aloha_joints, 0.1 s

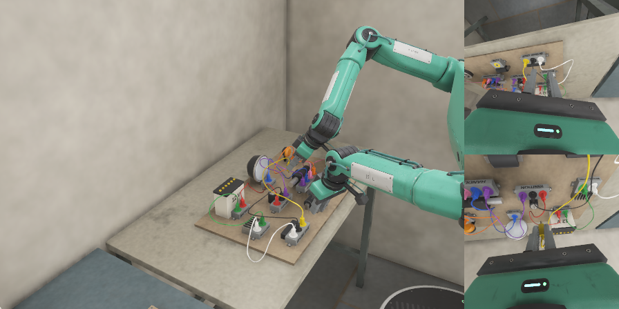R joints 113 -3 -125 89 -101 61 -75, 657 73 1050, 55 -9 -83, 16 99 0, 11. L joints 112 70 -120 120 88 -56 9, 540 313 1053, 30 -26 -92, 65 76 0, 22. Torso joints 710. Base. Camera 468 1297 1740, 28 -84 -46, -96 -29 -6
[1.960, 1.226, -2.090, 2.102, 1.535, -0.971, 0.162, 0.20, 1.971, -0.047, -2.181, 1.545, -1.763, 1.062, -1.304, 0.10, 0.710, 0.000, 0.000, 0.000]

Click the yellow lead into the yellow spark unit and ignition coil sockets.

[1.960, 1.228, -2.090, 2.102, 1.535, -0.972, 0.160, 0.20, 1.981, -0.033, -2.205, 1.696, -1.843, 1.074, -1.147, 0.00, 0.710, 0.000, 0.000, 0.000]
